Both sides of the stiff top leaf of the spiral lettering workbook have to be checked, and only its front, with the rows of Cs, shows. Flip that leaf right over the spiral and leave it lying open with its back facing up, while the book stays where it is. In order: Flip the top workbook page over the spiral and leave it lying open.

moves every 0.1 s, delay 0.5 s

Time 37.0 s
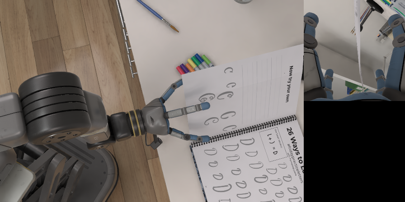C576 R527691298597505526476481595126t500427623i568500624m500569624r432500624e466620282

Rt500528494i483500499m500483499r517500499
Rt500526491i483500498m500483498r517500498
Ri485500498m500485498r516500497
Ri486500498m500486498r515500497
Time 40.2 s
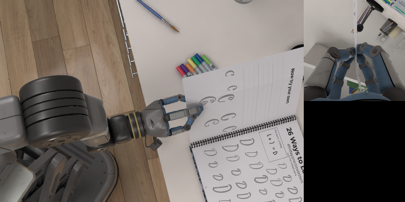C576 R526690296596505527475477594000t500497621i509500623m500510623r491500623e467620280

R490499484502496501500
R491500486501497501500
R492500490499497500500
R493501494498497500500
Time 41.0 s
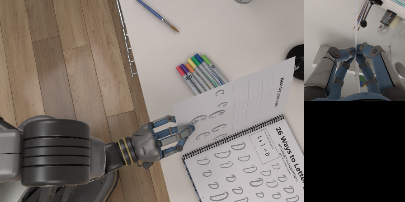C576 R520688285593505536468464588000t500497621i509500623m500510623r491500623e469617264

hold
hold
R497501499497499499500
R494503499494499499500
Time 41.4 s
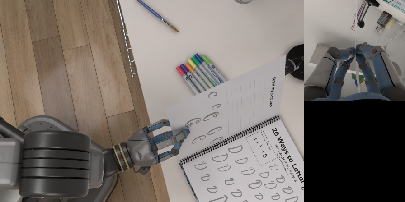C576 R518689284592506539465469588000t500497621i509500623m500510623r491500623e469617262

R492506504489499498500
R492508509485499496500
R493510513484498496500
R493511512484498496500
R494511512483499497500
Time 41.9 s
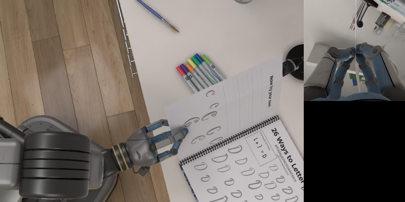C576 R517689284592506540464472589000t500497621i509500623m500510623r491500623e469618261

R496511513484499498500
R500511514485500499500
R503510516486501500500
R506509518487501502500
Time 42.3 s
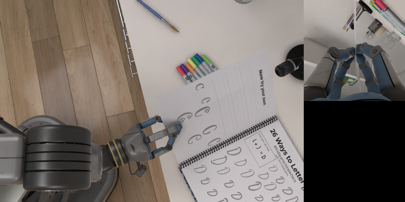C576 R514693287591510540461491592000t500497621i509500623m500509623r491500623e469619264

R508508519488501502500
R509509518489502502500
R510509517489502502500
R509508514489501502500
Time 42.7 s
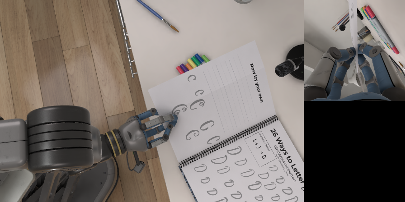C576 R513698293591516538459515590000t500497621i509500623m500509623r491500623e468621272

R508507512490500503500
R506508509490499503500
R505508507491499503500
R503507505492499503500
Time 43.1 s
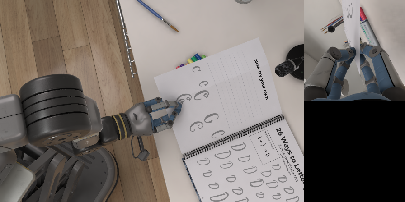C576 R516703301591525533460530587000t500497621i509500623m500509623r491500623e466621282

R501505503493498503500
Rt500502499
R500500500t500503498
Rt500503497
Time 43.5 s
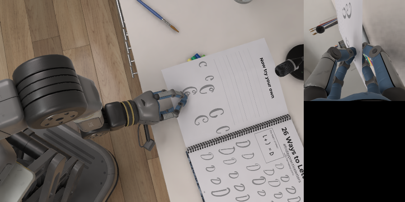C576 R519707306590533528459543581000t500497621i509500623m500510624r491500623e464621288

Rt500504497
R500499499t500505497
Rt500506498
R500499498
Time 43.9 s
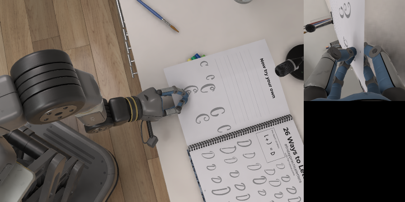C576 R520710308589538526456549575000t500497621i510500624m500510624r491500623e463620290

hold
hold
hold
hold
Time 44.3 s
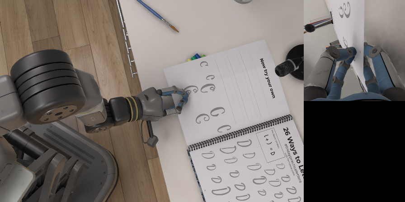C576 R520710308588538527456549575000t500496621i509500623m500510624r491500623e463620290

hold
hold
Rt500504498i491500495m500493496r505500497
R499499498t500501499i497500498m500498499r502500499
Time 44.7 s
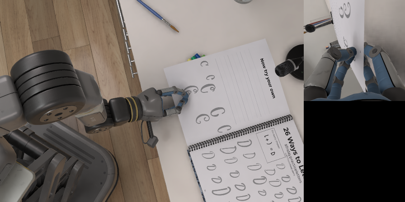C576 R520710308589538527456549576000t500497621i510500624m500510624r491500623e463620290

R495497497t500499500i501500500m500501500r499500500
R491495497t500497500i503500500m500503500r497500500
R485492496500500500500t500495500i505500500m500505500r495500500
R480489495t500480501i516500499m500517499r485500500
R478485494t500467501i527500499m500526499r474500500
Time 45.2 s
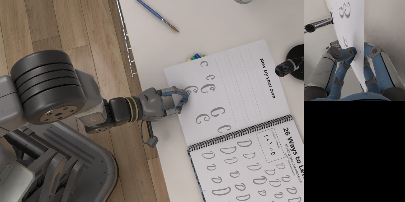C576 R520710308589538526456549576000t500497621i510500624m500510624r491500623e463620290

R477482493t500465501i535500499m500534499r465500499
R477478493t500461500i539500499m500538499r460500499
R479476494t500463500i539500499m500540499r459500499
R481475495t500474500i528500499m500529499
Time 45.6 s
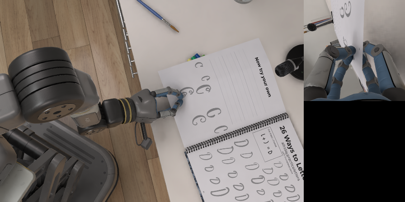C576 R516708306588539526456549575007t500493622i514500624m500514624r487500623e463618290

R484476495t500487500
R488479496t500494499
R492482497
R496489498
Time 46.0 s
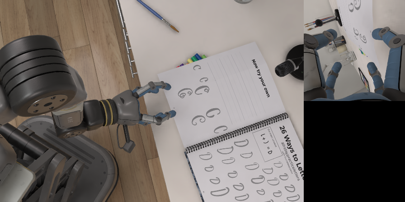C576 R506700303588539526456549576086t500450624i551500624m500550624r450500624e462611291

hold
hold
hold
R500499500
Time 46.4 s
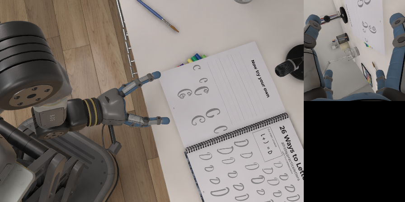C576 R500691302588539526456549575126t500429623i573500623m500573623r427500623e459602292

hold
hold
hold
hold
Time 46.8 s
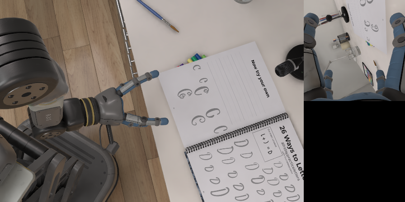C576 R499689302588539526456549576126t500428623i573500623m500573623r427500623e458600291

hold
hold
hold
hold
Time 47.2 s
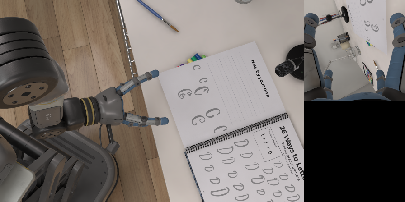C576 R499689302588539526456549576126t500428623i573500623m500573623r427500623e458600291

hold
hold
hold
hold
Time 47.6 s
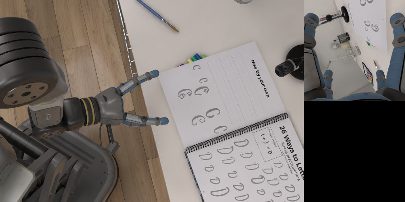C576 R499689302588539526456549576126t500428623i573500623m500573623r427500623e458600291

done
